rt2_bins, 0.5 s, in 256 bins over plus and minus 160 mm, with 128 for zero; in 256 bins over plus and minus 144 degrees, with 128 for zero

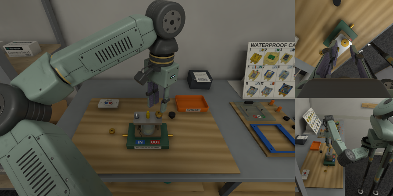R 586 -36 1053, 0 0 -100, -74 -68 0, 33. Base. Head 0 39. Camera 242 0 1357, 78 0 -63, 0 -100 0

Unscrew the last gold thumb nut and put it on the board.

0 127 125 126 128 128 125 184 128 128 128 128 128
